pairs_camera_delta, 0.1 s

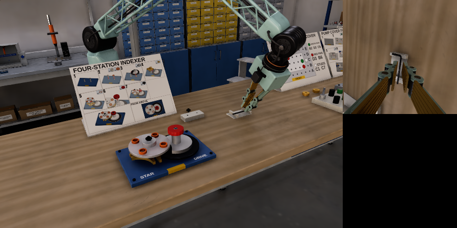R 338 -39 1060, -15 59 79, 38 77 -51, 14. Camera 494, -6 -90 -43

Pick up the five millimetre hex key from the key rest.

position x=-1 y=+7 z=+9 rotation rx=+0.0 ry=-0.5 rz=-0.2 grip=-1
